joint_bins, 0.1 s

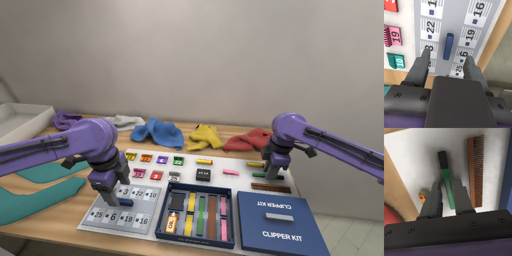R joints 103 62 80 100 -49 -110 -6, 513 -309 29, 0 0 -100, -98 19 0, 23. L joints 124 53 67 117 -38 -103 -10, 438 188 80, 0 0 -100, -98 19 0, 60. Torso joints 550. Base. Camera 137 -6 521, 80 -5 -59, -6 -100 0

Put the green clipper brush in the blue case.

128 128 128 128 128 128 128 63 128 128 128 128 128 128 128 163 128 128 128 128
